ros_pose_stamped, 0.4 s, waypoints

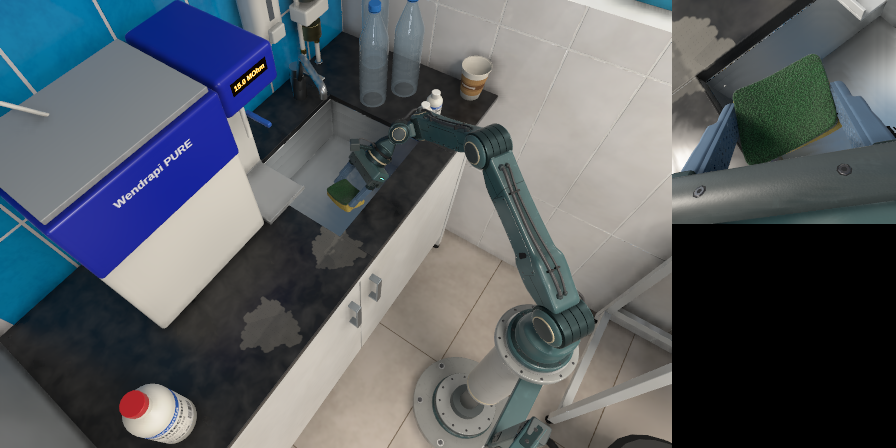R 586 -83 931, 33 64 -69, 89 -45 0, 77. Camera 148 461 1905, 35 -39 -85, -80 -60 -6
pose: {position: {x: 0.5862, y: -0.0831, z: 0.9314}, orientation: {x: -0.783, y: -0.482, z: -0.334, w: 0.206}}
gripper: {position: 0.0773}

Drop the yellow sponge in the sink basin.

pose: {position: {x: 0.5925, y: -0.0847, z: 0.9272}, orientation: {x: -0.791, y: -0.477, z: -0.328, w: 0.200}}
gripper: {position: 0.0760}
